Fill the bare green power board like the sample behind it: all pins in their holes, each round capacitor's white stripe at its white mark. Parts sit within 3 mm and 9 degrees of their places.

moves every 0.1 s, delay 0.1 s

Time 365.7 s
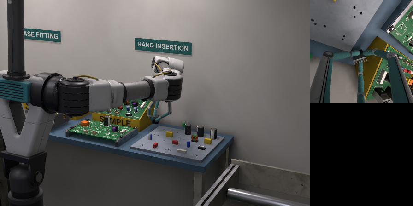C518 R499689780469592524415462536017t500489697i509506697m480509700e510619672

hold
Rt499507498i482501494m529487488
hold
Rt499506498m530486487
Rt499506498m532485486
R495493494498503498500t499506499i483501495
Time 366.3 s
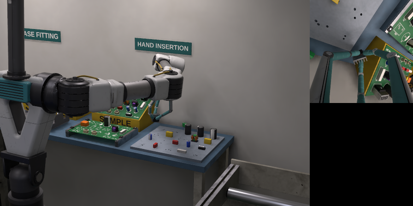C518 R499687780469592523415462536017t500489697i509506697m480510700e511617671

R488485484493508496500t499505498m531486487
R475476472487517493500t499505498m530487487
R460470463482527491500t499505498m531486487e506471492
R443474462484537490500t499508498i479500493m536484484e505470493
R428484467490545491500t499510496i476498491m539482481
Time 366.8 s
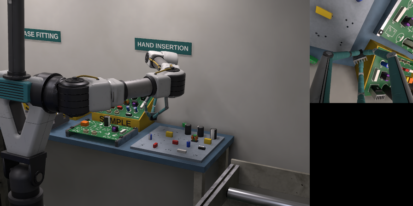C518 R494682773477596518419471551017t500489697i510506697m481510699e513613668

R422499472498548494500t498513495i473496489
R424512477504546497500t498512496m539481481
R440520482507538499500t498511497i473497490
R461522488505525500500t498510497
R480519494503514501500t498507498i477500492m536483483
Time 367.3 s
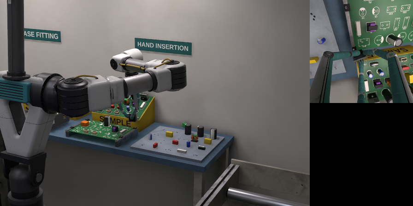C518 R469682763497598521459480589016t500490696i510506697m481511699e514608666

Rt499503499i482501495m530487487
Rt499504499
Rt499504499i482501494
Rt499504499m534484485
Rt499504499
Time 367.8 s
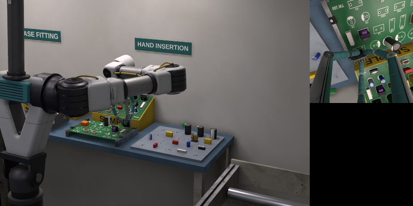C518 R465687762499597524471477593017t500489697i510506698m481511699e514610667

Rt499505498m533485485
Rt499505498
R498499501499502502500t499505498m532485486
R496498501499503503500t499504498m531485486
R495498502499503504500t499504499
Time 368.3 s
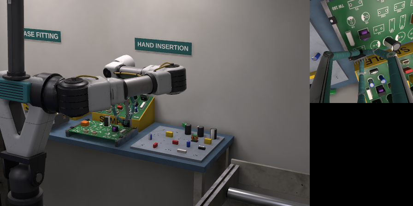C518 R465687762498597523471477593017t500489697i511506698m482511699e514611667

R496498501499503503500t499505499m532484486
Rt499505499m533484485
Rt499505498m532484485
R498498500t499505498m531485486
Rt499505498
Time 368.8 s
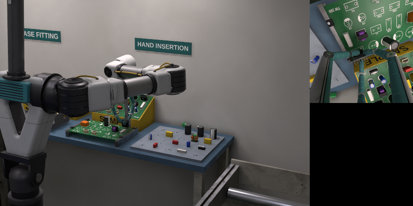C518 R464687762495597522475477594017t500488697i511505698m482511699e513611667

Rt499505499
Rt499505499
R498499500t499505498
R498499500500501500500t499505498i481502494m531484486
R498500500500502500500t499505498
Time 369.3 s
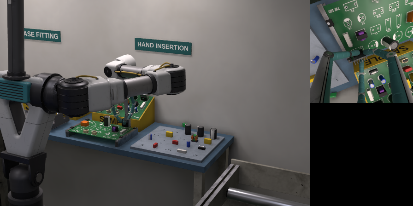C518 R463686762495597522475477594017t500488697i511505698m482511699e513611667

R498500500t499505499e499498501
R498501500t499505499m530485487
R498502500t499505499
R499503500t499505498m531485486
R499504499t499505498
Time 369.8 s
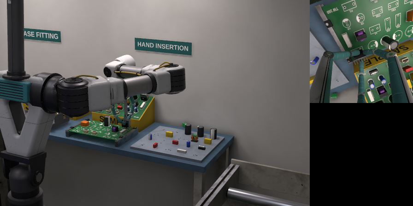C518 R463687763496597522477477595017t500488697i510505698m482511699e513610668

R499505499t499505498
R499505499t499505498m530485487
R499505499t499505498
R499504500t499505498
Rt499505498m531485486
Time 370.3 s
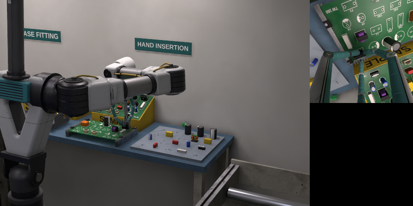C518 R463690762496597522477477595017t500488697i510505698m482511699e513612668

R498501500t499505499
Rt499505499
Rt499508498i478501493m535483484
Rt499510497i475499491m537481482
Rt499512495i472498489m539480480
Rt498512495
Rt498511496
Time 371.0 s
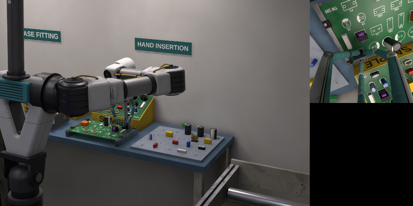C518 R463690763496597522477477595016t500489696i510505697m481511699e513612668

R499499499t498510497i472499490
R499498499t499505498i487498495m521490492
Rt500500499i500500501m500500501
Rt500499500i501501500m499500500
Rt500499500i501501500m499500500
Rt500498500i501502499m499500499
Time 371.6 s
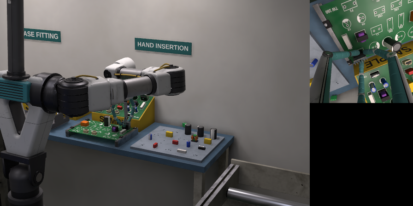C518 R463690762496597522477477595020t500488696i512506698m479512700e513612668

Rt500497500i502502500m499501500
Rt500491502i509506501m496502500
Rt500490502i510506502
Rt500492502m498501500
Rt500496501i503502501m501499500
